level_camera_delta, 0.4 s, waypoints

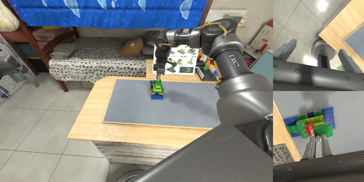R 159 486 601, 0 100 1, -4 1 -100, 15. L -469 288 295, 0 100 0, 90 0 44, 110. Base. Head -26 46. Camera 649, 0 72 70, 100 0 0

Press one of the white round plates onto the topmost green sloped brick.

R500500500499500500511 L500501502500500500500 B500500500
